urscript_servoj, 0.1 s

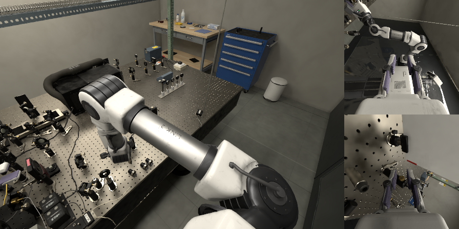R joints 109 -11 102 -136 -44 74, 647 -272 986, 66 -41 -63, 64 -13 75, 25. L joints 112 5 72 73 -109 132, 583 92 1251, -34 -93 10, 9 8 99, 29. Torso joints 832. Camera 115 -61 1652, 50 -55 -67, -73 -68 0
servoj([1.8963, -0.1899, 1.7745, -2.3688, -0.7644, 1.2941]) # right
rq_move(187) # right
servoj([1.9479, 0.0933, 1.2531, 1.2718, -1.9016, 2.2971]) # left
rq_move(177) # left
set_torso([0.832])

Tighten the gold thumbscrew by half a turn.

servoj([1.9540, -0.1612, 1.7111, -2.1383, -0.4953, 0.9792]) # right
servoj([1.9477, 0.0937, 1.2521, 1.2720, -1.9014, 2.2981]) # left
